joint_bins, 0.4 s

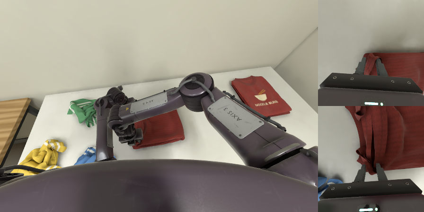R joints 76 -19 -116 76 -69 -9 -4, 310 135 847, 1 -5 -100, 17 -98 5, 30. L joints 10 -7 15 87 -55 -86 -130, 512 176 849, 17 -18 -97, 14 -97 20, 30. Torso joints 826. Base. Head 0 58. Camera 125 2 1522, 53 0 -85, 0 -100 0

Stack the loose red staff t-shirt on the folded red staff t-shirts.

134 143 138 149 135 125 129 70 135 117 145 134 100 111 140 70 128 128 128 128 128 128
